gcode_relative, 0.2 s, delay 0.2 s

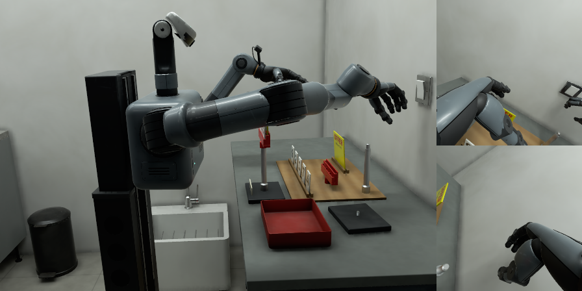R 720 137 1124, 53 13 -84, 47 78 41, 42, tips 17 17 123, 26 76 124, 6 76 124, -15 76 121. L 443 392 1186, 59 -59 -55, -71 -71 0, 96, tips 17 13 122, 29 -106 124, 6 -107 125, -18 -107 121. Base. Camera 326 -1173 1384, -11 96 -26, 99 10 -5

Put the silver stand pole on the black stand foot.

T1 G91 G1 X-21.4 Y4.6 Z-17.3 A-2.5 B11.7 C-7.9 S41.8
